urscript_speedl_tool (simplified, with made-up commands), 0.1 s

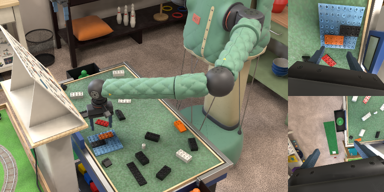R -422 828 1762, 0 100 0, 60 0 -80, 110. L -186 1136 1244, 0 100 0, -97 0 -26, 70. Base. Camera 1198, 0 61 79, 100 -1 0

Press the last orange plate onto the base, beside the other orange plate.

right: speedl(in_tool([0.002, -0.004, 0.000, 0.00, 0.00, 0.00]), a=5)
right: rq_move(0)
left: speedl(in_tool([-0.173, 0.101, -0.025, 0.00, 0.00, 0.62]), a=5)
left: rq_move(86)
set_base([0.000, 0.000, 0.00])
